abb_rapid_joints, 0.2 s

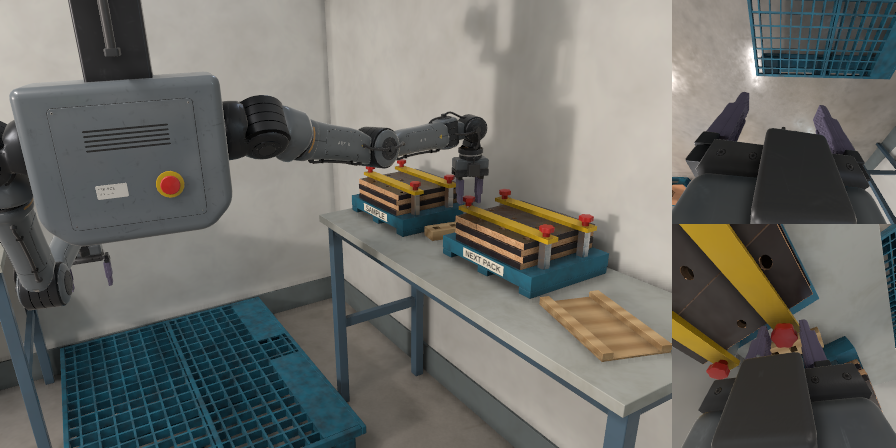R joints 46 58 36 26 33 -95 97, 288 -877 1020, 0 0 -100, 25 97 0, 43. L joints 16 -1 -5 86 3 -102 2, 525 214 848, 0 0 -100, 0 -100 0, 94. Torso joints 483. Base. Camera -1043 -69 1501, 90 -27 -34, -30 -95 -5
T_ROB_R: MoveAbsJ [45.9,57.8,36.3,26.4,32.7,-95.4,97.3], vmax, fine, tool0;
T_ROB_R: g_MoveTo 42.5;
T_ROB_L: MoveAbsJ [16.5,-0.7,-4.7,85.8,3.1,-102.3,1.7], vmax, fine, tool0;
T_ROB_L: g_MoveTo 94.0;
Set_torso [483.4];
Set_base [0.0,0.0,0.0];

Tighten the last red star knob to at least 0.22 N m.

T_ROB_R: MoveAbsJ [41.3,56.9,40.3,31.1,24.5,-97.5,77.3], vmax, fine, tool0;
